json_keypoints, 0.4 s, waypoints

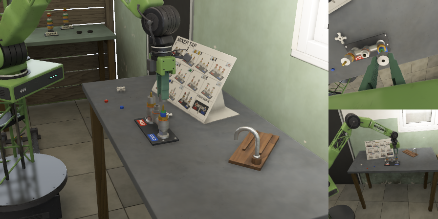R 942 -233 142, 7 -7 -100, 71 -70 10, 26. Base. Camera 1435 -1300 616, -38 83 -40, 91 42 0
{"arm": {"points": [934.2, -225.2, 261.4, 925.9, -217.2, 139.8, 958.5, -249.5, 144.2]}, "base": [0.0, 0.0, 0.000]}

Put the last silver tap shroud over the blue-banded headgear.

{"arm": {"points": [934.6, -225.3, 256.4, 929.0, -219.8, 135.1, 956.7, -247.2, 138.9]}, "base": [0.1, -0.1, 0.000]}
